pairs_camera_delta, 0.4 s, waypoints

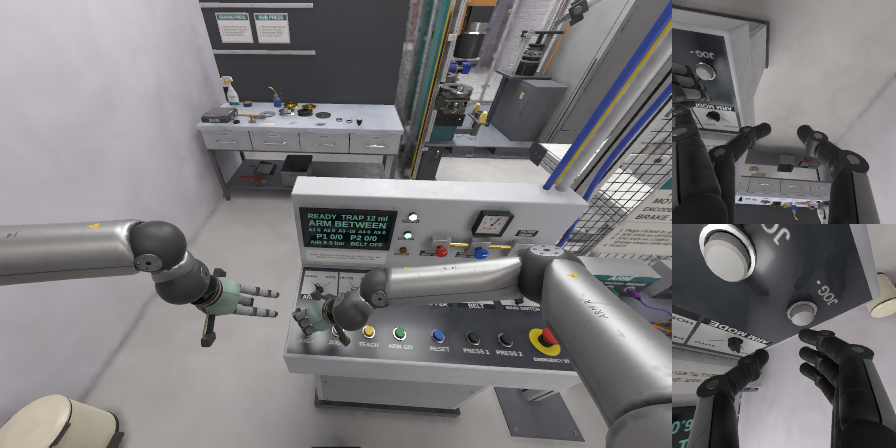R -74 252 698, -45 30 84, -68 49 -54, 35, tips 0 -27 145, 23 25 146, 0 25 147, -23 26 147. L -252 203 605, 0 47 88, -100 0 0, 30, tips 0 25 145, 23 -101 131, 0 -23 147, -23 -99 132. Base. Head 0 42. Camera 1637, 0 -74 -67

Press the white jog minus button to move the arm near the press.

R: position x=-1 y=+16 z=+13 rotation rx=+0.0 ry=-0.2 rz=+0.1 grip=+1 thumb thumb_x=+0 thumb_y=-1 thumb_z=+0 index index_x=+0 index_y=+0 index_z=+0 middle middle_x=+0 middle_y=+1 middle_z=+0 ring ring_x=+0 ring_y=+0 ring_z=+0 | L: position x=+1 y=+0 z=+0 thumb thumb_x=+0 thumb_y=+0 thumb_z=+0 index index_x=+0 index_y=-2 index_z=-2 middle middle_x=+0 middle_y=+0 middle_z=-1 ring ring_x=+0 ring_y=-4 ring_z=-4 | head pan=+0.0 tilt=-0.1
